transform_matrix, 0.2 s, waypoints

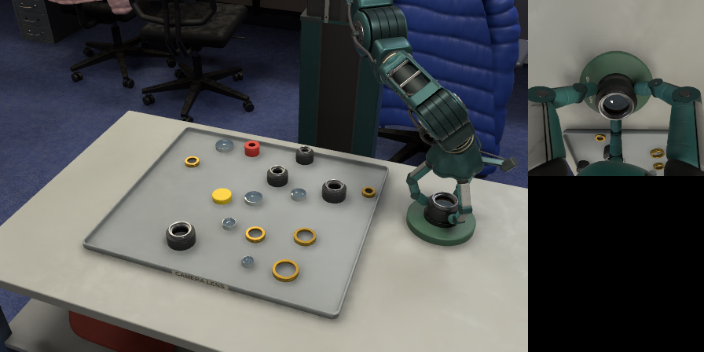R 465 338 46, 0 1 -100, 86 -50 0, 60, tips 0 -38 144, 33 19 144, -33 19 143. Base. Camera 1368 308 755, -75 -28 -60, -34 94 -1
matrix: 0.504 0.864 0.000 0.465 0.864 -0.504 0.005 0.338 0.004 -0.003 -1.000 0.046; gripper: 0.060; thumb: 0.000 -0.038 0.144; index: 0.033 0.019 0.144; middle: -0.033 0.019 0.143
base: 0.000 0.000 0.000

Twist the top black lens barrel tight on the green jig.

matrix: 0.814 0.581 0.001 0.464 0.581 -0.814 0.003 0.338 0.002 -0.001 -1.000 0.046; gripper: 0.055; thumb: 0.000 -0.035 0.140; index: 0.029 0.017 0.138; middle: -0.034 0.020 0.145
